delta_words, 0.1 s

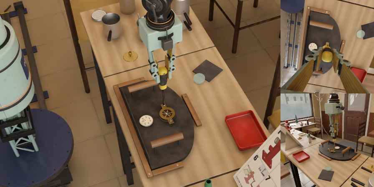R 0 1197 1096, 0 100 0, 93 0 37, 31. Camera 1411, -5 76 64, 100 6 0

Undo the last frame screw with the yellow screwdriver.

R up 6 ccw 7 close 11
